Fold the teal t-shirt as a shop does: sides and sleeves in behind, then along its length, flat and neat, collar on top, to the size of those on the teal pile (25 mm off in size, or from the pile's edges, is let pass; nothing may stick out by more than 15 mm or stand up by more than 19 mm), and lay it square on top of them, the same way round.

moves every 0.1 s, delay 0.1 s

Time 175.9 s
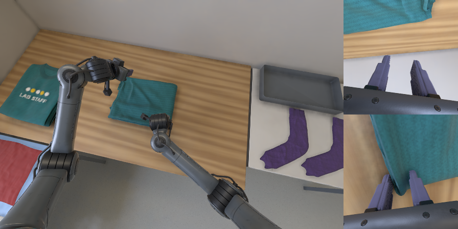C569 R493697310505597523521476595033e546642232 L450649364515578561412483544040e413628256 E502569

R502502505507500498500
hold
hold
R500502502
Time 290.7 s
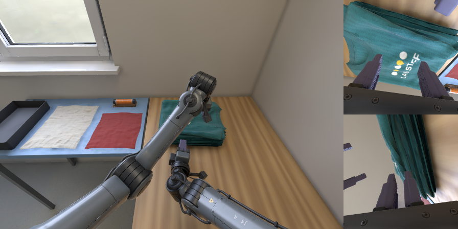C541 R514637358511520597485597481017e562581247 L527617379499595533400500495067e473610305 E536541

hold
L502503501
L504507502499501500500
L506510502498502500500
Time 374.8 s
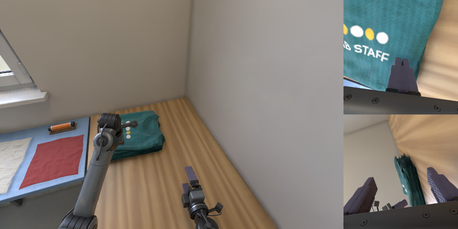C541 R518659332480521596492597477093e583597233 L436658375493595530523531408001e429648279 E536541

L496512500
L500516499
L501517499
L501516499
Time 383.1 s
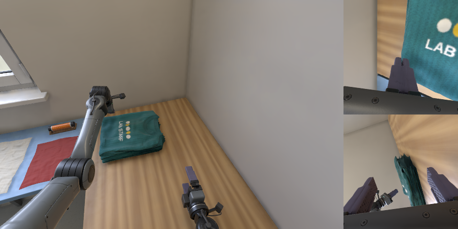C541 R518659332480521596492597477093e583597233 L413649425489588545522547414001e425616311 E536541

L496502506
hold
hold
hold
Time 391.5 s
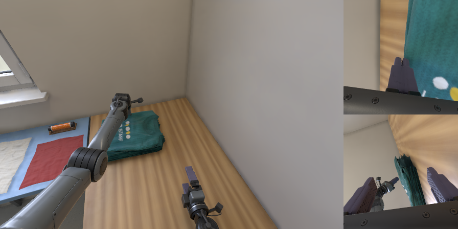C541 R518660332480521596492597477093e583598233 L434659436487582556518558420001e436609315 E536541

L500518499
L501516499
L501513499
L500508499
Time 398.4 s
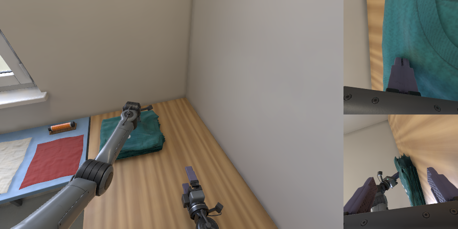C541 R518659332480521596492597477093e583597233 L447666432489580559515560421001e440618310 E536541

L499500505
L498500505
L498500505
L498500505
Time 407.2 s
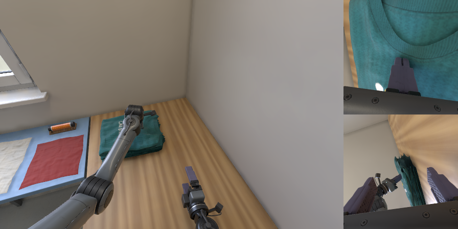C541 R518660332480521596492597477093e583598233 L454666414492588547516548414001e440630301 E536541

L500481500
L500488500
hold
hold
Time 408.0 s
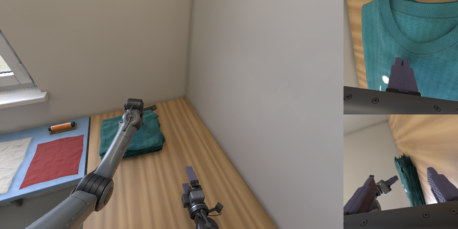C541 R518659332480521596492597477093e583598233 L456657412491589544517545412001e440629302 E536541

L514489485496499499500
L515489485496499499500
L516492483495499499500
L517494482494499499500
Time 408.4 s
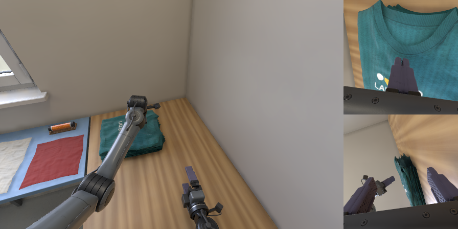C541 R518660332480521596492597477093e583597233 L462652405492592539519539410001e442629302 E536541

L518497481493498499500
L518499481493498498500
L518500481493498498500
L517501482493498498500
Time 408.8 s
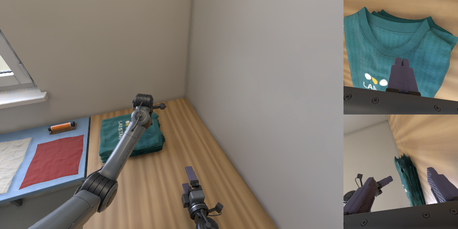C541 R518659332480521596492597477093e583597233 L470651397493595529523530407001e445629302 E536541

L516502484494498498500
L515502485494498499500
L512502487495499499500
L510502489496499499500
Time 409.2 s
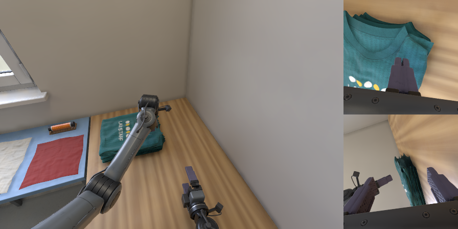C541 R518660332480521596492597477093e583598233 L477651390495598521526522406001e447629302 E536541

hold
L502500498
hold
hold
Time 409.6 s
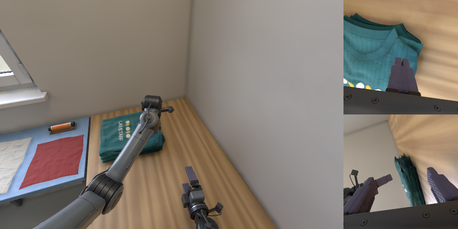C541 R518660332480521596492597477093e583597233 L479652387495598517527518405001e448629301 E536541

L503501499500497500500
L506502497500495500500
L507502496500493500500
L508503495500492500500
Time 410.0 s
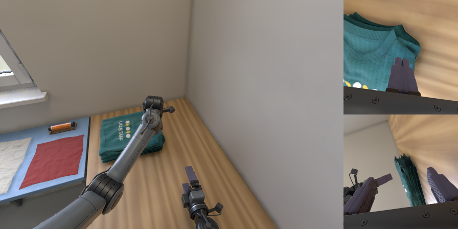C541 R518660332480521596492597477093e583597233 L481652386494598517533518407001e449629301 E536541

L509503494500491500500
L510504494500491500500
L510506494501490500500
L510507494501489500500
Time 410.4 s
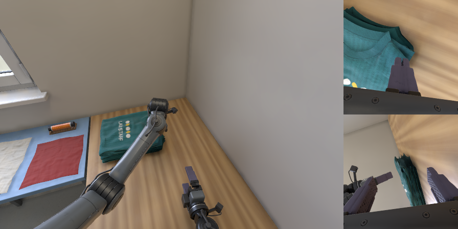C541 R518659332480521596492597477093e583598233 L486654384492598517546519413001e450629301 E536541

L509507494500488500500
L509507494500488500500
L510508495500488501500
L510510495500487501500
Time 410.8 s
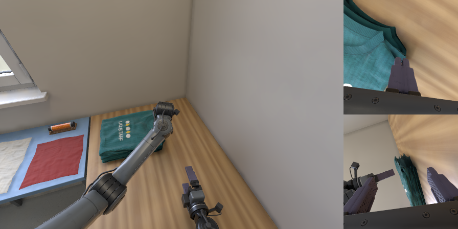C541 R518660332480521596492597477093e583598233 L490658381488598515561519423001e452628301 E536541

L510511495501487500500
L509512495501488500500
L506513496501488501500
L504512497501489501500
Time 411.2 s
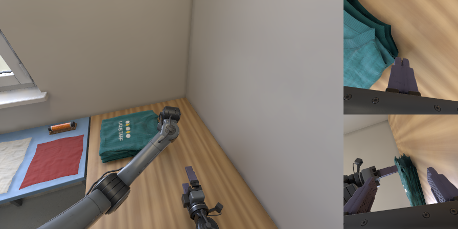C541 R518660332480521596492597477093e583598233 L494663379484598514575521437001e454627301 E536541

L502512499500493500500
L501511500
L500510500500499500500
L500510500
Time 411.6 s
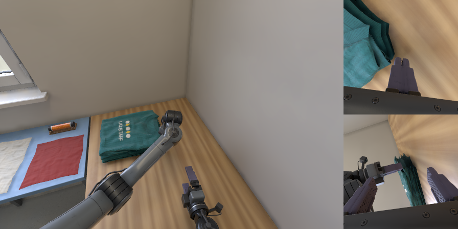C541 R518660332480521596492597477093e583597233 L494668379483598513579521442001e456627300 E536541

L500509500e500505495
L500507500
L498505501
L497501502
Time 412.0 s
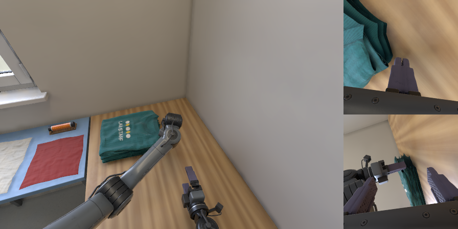C541 R518660332480521596492597477093e583598233 L494671379483598512579521442001e456629299 E536541

L496499503
L495499503
L495500504
L495500504
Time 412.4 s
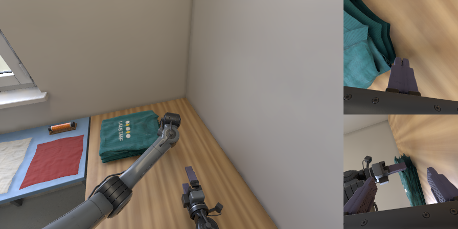C541 R518660332480521596492597477093e583598233 L492671380483598513579521442001e456629299 E536541

L494499504
L494499504
L494499504
L495499504
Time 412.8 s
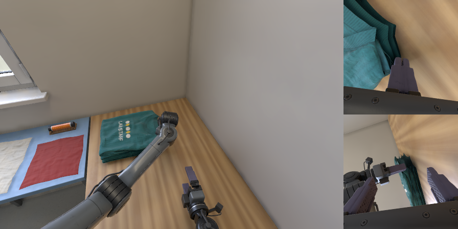C541 R518660332480521596492597477093e583598233 L489671382483598513579521442001e455628300 E536541

L496499503
L497499502
hold
hold
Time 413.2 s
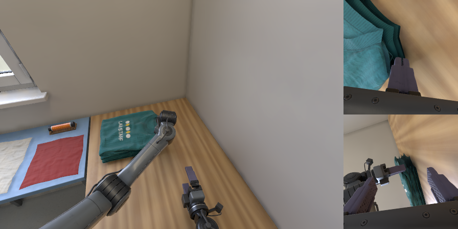C541 R518660332480521596492597477093e583598233 L488670383483598513579521442001e454628300 E536541

L500500500
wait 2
L498500501
L497500501
L497501502
hold
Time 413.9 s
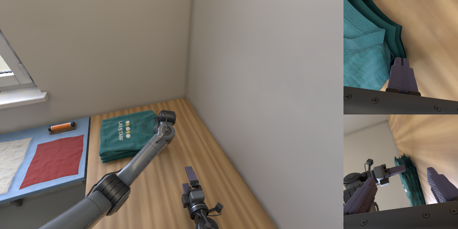C541 R518660332480521596492597477093e583598233 L487671384483598513579521442001e454628300 E536541

hold
hold
L503500498
L507499495
L510498493
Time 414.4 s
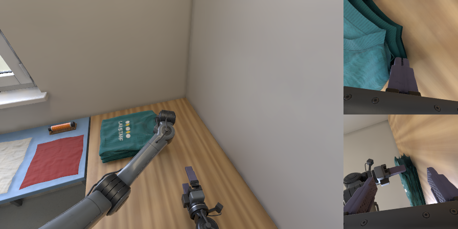C541 R518660332480521596492597477093e583598233 L488671383483598513579521442001e455628300 E536541

L511495493
L508488495
L504480498500501500500
L498477503499507499500
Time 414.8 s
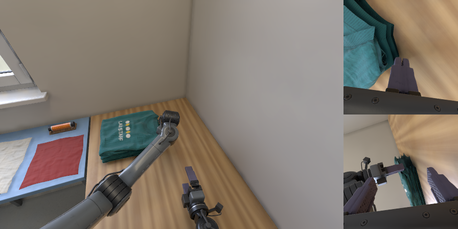C541 R518660332480521596492597477093e583598233 L492667381483598513579521442001e455627301 E536541

L493477506499513498500
L488479509498516498500
L484482511498518499500
L483484511499518500500
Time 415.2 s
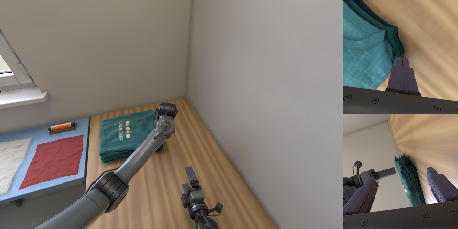C541 R518660332480521596492597477093e583598233 L488657384488598513566518427001e452626302 E536541

L483488509500518500500
L485493507500518500500
L487496504500518500500
L492498502500517500500
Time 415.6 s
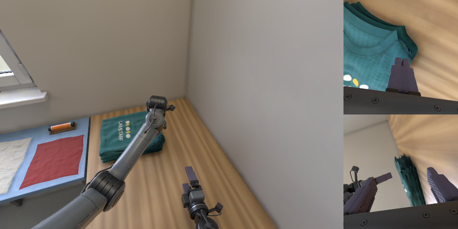C541 R518660332480521596492597477093e583598233 L481652387492598516543518412001e449628302 E536541

L495500501500515500500
L498500500500509500500
hold
hold
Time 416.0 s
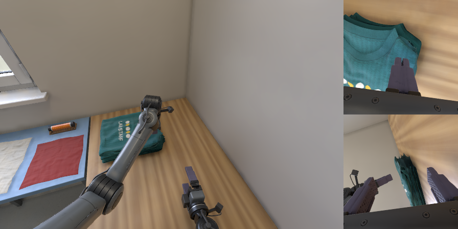C541 R518660332480521596492597477093e583598233 L479652388496598517526518405001e449629301 E536541

hold
hold
L497498506502500500500
L493496513504499501500
L490495518505499502500
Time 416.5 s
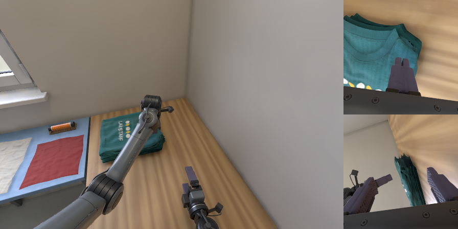C541 R518660332480521596492597477093e583598233 L478651389495598519527520406001e448628302 E536541

L489495521506500502500
L488495523507500502500
L486495525507499502500
L485496527508499502500
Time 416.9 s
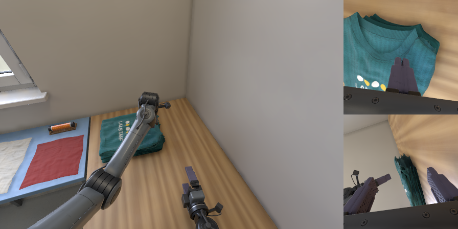C541 R518660332480521596492597477093e583598233 L474650398492596527527528408001e447626304 E536541

L485497528508499502500
L485498528509500502500
L485500528509500503500
L485501527509500503500
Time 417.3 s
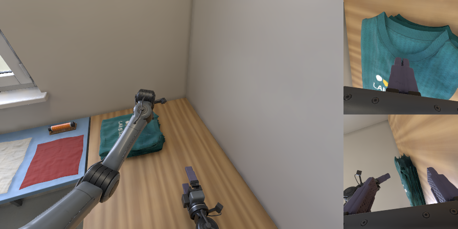C541 R518660332480521596492597477093e583598233 L467648410489592538527539412001e445622307 E536541

L486500527509500502500
L487501524508500502500
L489501522507500502500
L491502518506500502500
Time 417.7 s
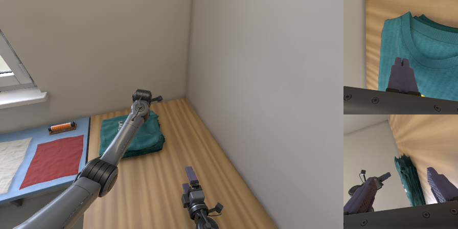C541 R518660332480521596492597477093e583598233 L460649423485585550525552418001e444617310 E536541

L492502515505500502500
L495501508503500501500
hold
L500501500
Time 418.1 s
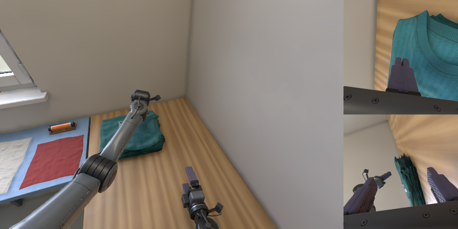C541 R518660332480521596492597477093e583598233 L458649428483582555524557422001e444616311 E536541

hold
hold
hold
R497500500 L498500500 B501498500
R494500500 L494500500 B503496500
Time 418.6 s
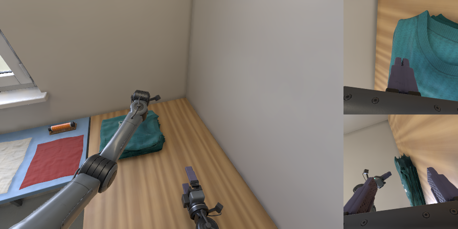C541 R518660332480521596492597477093e583598233 L458649428483582555524557422001e444616311 E536541

R492500500 L492500500 B505493500
R490500500 L490500500e490504499 B506491500
R488500500 L488500500 B507490501
R487500500 L487500500 B508490501
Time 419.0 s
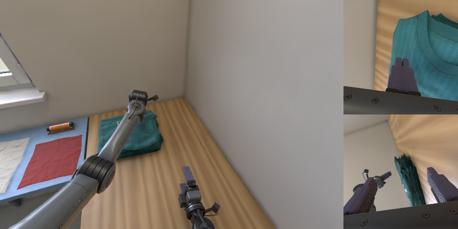C541 R515660332480521596492597477093e581599234 L454649428483582555524557422001e441617311 E536541

R488500500 L488500500 B507490500
R490500500 L490499500 B506491500
R492500499 L493500499 B505493500
R494500500 L495501500
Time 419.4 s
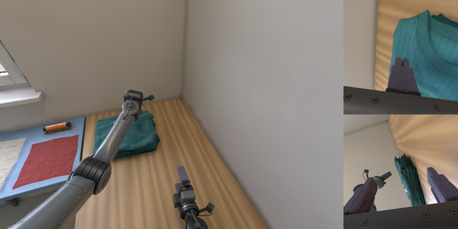C541 R509660332480521596492597477093e578600235 L449649428484582555524557422001e439618310 E536541

R498500501 L498500501 B501499500
R498500500 L496500500 B501500499
R496500499 L494500498 B501500497
R493500500500499500500 L490500497500499500500 B502499494
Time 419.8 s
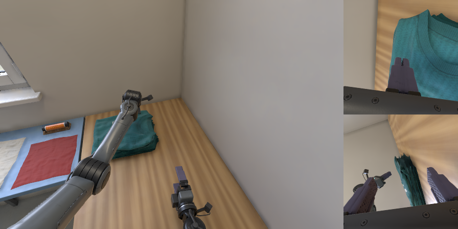C541 R508659332480521596492597477093e578600235 L447649428483582555524557422001e438619310 E536541

R490500500500498500500 L485500496500498500500 B503499492
R488500499500498500500 L482500496500498500500 B504499491
R485500499500498500500e492499505 L478500495500498500500 B504498489
R482500499500497500500 L473500493500497500500 B505498487
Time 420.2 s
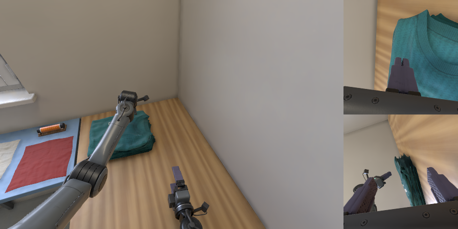C541 R503659331478521595493597477093e575601236 L440649426482582555526557422001e434621308 E536541

R482500499500497500500 L471500491500497500500 B506498485
R479500499500497500500 L469500491500497500500 B506498484
R477500498500497500500 L466500491500496500500 B507497482
R475500496500496500500 L463500488500496500500 B507497481
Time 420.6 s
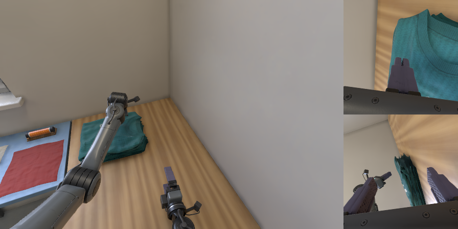C541 R495659331474521594494597477093e572602238 L429649423480582554529557423001e429625306 E536541

R475500496500496500500 L462500487500496500500 B508497480
R473500497500496500500e486500506 L460501486500496500500 B508497479
R471500496500495500500e484501507 L458500485500495500500 B508497478
R471500495500495500500e486502505 L457500483500495500500 B508497477
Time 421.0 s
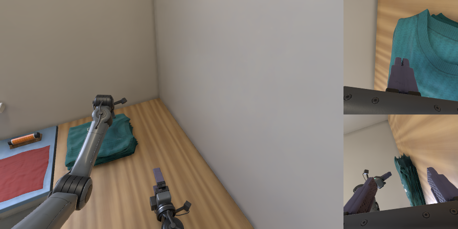C541 R482659329467521592495597477093e565603240 L409649416477582552534557426001e422630301 E536541

R471500494500495500500e486503504 L457500482500495500500 B509496477
R470500493500495500500e485503504 L457500481500495501500 B509496477
R471500493500496500500e484503504 L457500481500495501500 B509497476
R470500493500496500500e483503504 L457501480500495500500 B509497476
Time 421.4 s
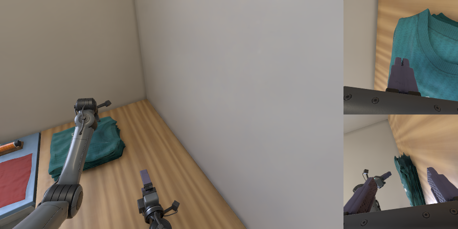C541 R469660327461521590497597476093e559604242 L390649408472582551540558429001e415634295 E536541

R470499492500495500500 L457500479500495500500 B509497477
R472500492500495500500 L460500479500496500500 B509497477
R473501492500495500500 L461500478500496500500 B509496478
R473500491500496500500 L462500478500495500500 B508496478
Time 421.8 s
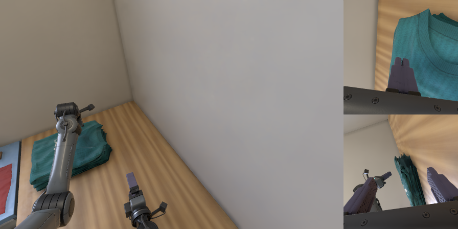C541 R456660323454521587499597476093e552606243 L372649399469582549544558432001e410636290 E536541

R476500491500496500500 L464501479499495500500 B508497479
R476500491500496500500e487500502 L467501479499496500500 B508498480
R478500492500496500500e488499502 L469499481500496500500 B507498482
R479499492500497500500e488501501 L471499482500497500500 B506497483
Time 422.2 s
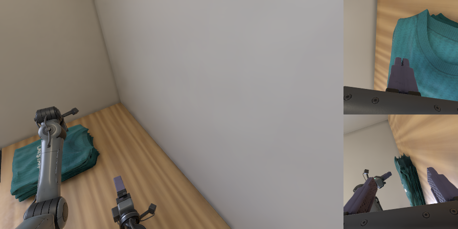C541 R445659319449520584500597476093e546606244 L356649389466582546549557434001e406638286 E536541

R481500492500497500500e490502500 L473500482500497500500 B506497485
R483500492500497500500e491503500 L477501484500497501500 B505498486
R486500494500498500500e494506498 L480500487500497501500 B505499488
R487500495500498500500e496509496 L483499488500498500500 B504499489
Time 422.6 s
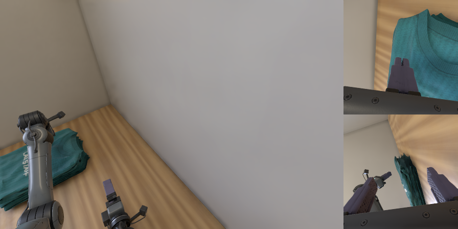C541 R438659316445521581501597476093e542608244 L345649382464582545552558437001e403638283 E536541

R490500496500498500500e497508496 L486500490500499500500 B503499491
R494500496e498506497 L490501492500499500500 B503499493
R495500497500499500500e499504498 L493501494 B502499496
R497500499 L496500497500499500500 B501499498
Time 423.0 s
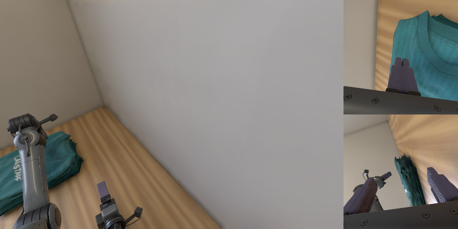C541 R434660314444521580502597476093e540611243 L340649378463582544553558438001e403639281 E536541

hold
R499500499
hold
hold
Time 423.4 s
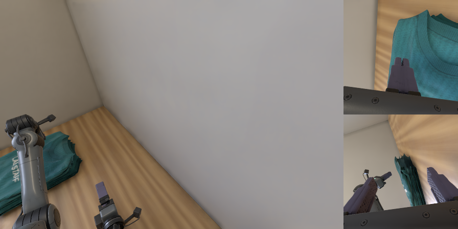C541 R433659314443521580502597476093e540611243 L339649377463582544553558438001e402639281 E536541

hold
hold
E514498
E542494
E576489
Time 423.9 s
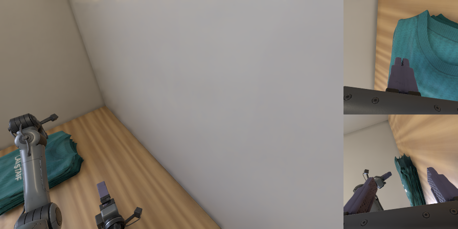C541 R436660316446521581501597476093e541611242 L343649382464582545552558437001e404639284 E537541

E603485
E614483
E607484
E581488
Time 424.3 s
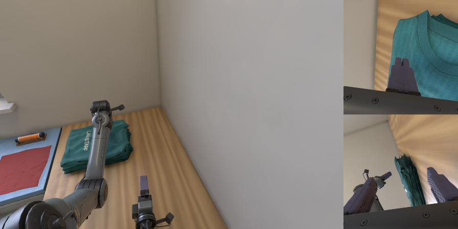C537 R485661336490521597490597478093e543613221 L434651437489582557516558420001e442641323 E565537

hold
hold
hold
hold
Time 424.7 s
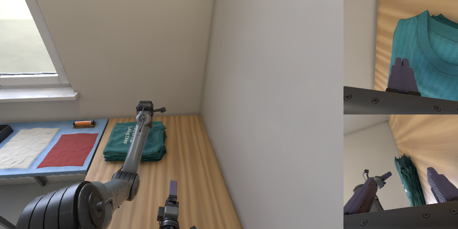C536 R503662337506521598487597480093e542614214 L469652445498582558503558418001e458641331 E574536

hold
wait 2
L501500505499500500500
L502499511498500500500
L503497517497500500500
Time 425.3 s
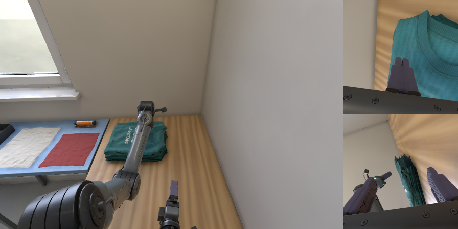C536 R503662337506521598486597480093e542614214 L470652447498582557503557418001e459639333 E574536

L504497519496500500500
L505498521496500500500
L506498522496500500500
L505497522495500500500
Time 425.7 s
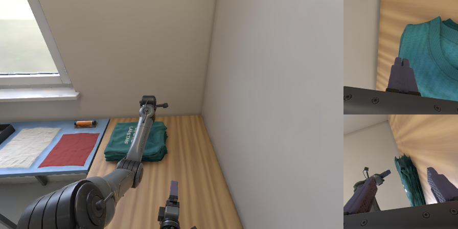C536 R503662337506520598486597480093e542614214 L472651455498586552503552414001e462629343 E574536

L505497522495500499500
L505498521496500499500
L505498519497500500500
L504498516497500500500
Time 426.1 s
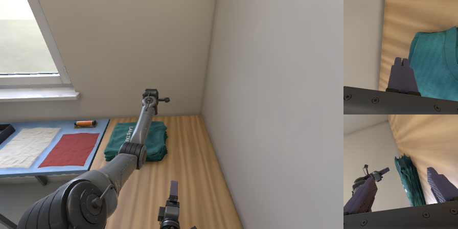C536 R503662337506520598486597480093e542614214 L474650465499589545503546411001e465614352 E574536

L502498513497500500500
L501499507
hold
L500501499
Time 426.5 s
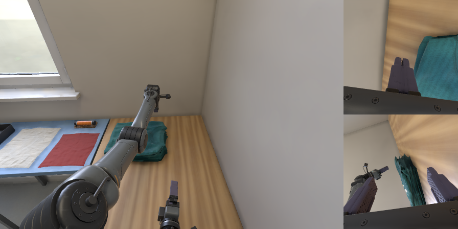C536 R503662337506520598487597481093e542614214 L474649470499591542503542410001e465605356 E574536

hold
hold
hold
R500499500e502503499 Le499504500
